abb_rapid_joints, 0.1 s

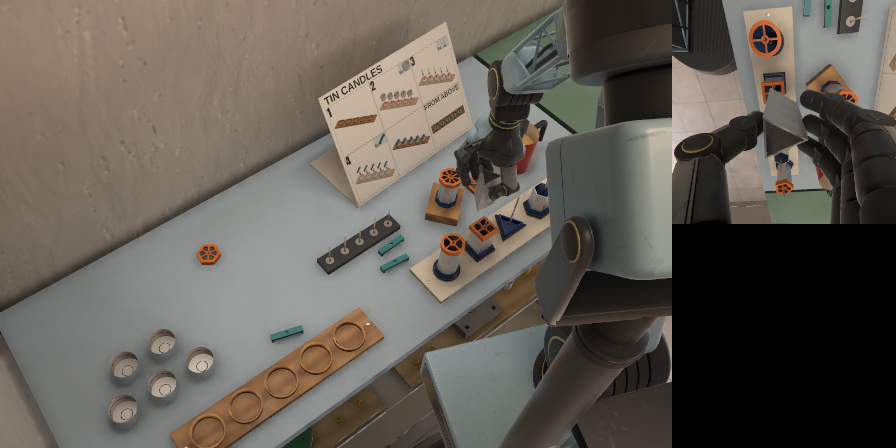R joints -1 17 -6 129 4 34 -23, 539 -35 247, 0 1 -100, 97 26 0, 38, tips 0 -30 175, 30 26 178, 0 31 178, -30 28 178. Torso joints 619. Base. Camera -252 494 1349, 56 -14 -81, -25 -97 0
MoveAbsJ [-1.3,17.3,-6.4,129.0,4.0,34.1,-23.2], vmax, fine, tool0;
g_MoveTo 38.1;
Set_thumb [0.0,-30.5,175.5];
Set_index [30.3,25.8,177.5];
Set_middle [0.0,30.9,178.3];
Set_ring [-30.3,27.8,177.6];
Set_torso [619.3];
Set_base [0.0,0.0,0.0];

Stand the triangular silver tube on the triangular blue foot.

MoveAbsJ [5.0,18.4,-6.4,126.0,3.8,35.8,-33.0], vmax, fine, tool0;
g_MoveTo 23.3;
Set_thumb [0.0,-27.2,174.8];
Set_index [30.3,26.3,177.9];
Set_middle [0.0,25.9,177.3];
Set_ring [-30.3,27.9,177.6];
Set_base [0.1,0.0,0.0];
